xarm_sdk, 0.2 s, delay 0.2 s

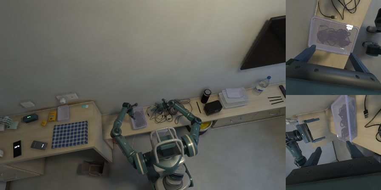R 528 -70 213, 6 90 -43, -4 -42 -90, 80. L 584 137 196, -2 -20 -98, -100 7 1, 110. Base. Camera -271 180 1998, 50 -10 -86, -31 -95 -7
right.set_servo_cartesian([528.1, -70.4, 213.4, -115.2, 0.5, -3.8])
right.set_gripper_position(620)
left.set_servo_cartesian([584.3, 137.4, 196.0, 179.7, -11.9, -94.2])
left.set_gripper_position(847)
base.move(0.0, 0.0, 0.0)

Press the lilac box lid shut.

right.set_servo_cartesian([528.2, -70.4, 213.0, -115.2, 0.5, -3.8])
left.set_servo_cartesian([583.3, 137.5, 194.1, 179.7, -11.9, -94.2])
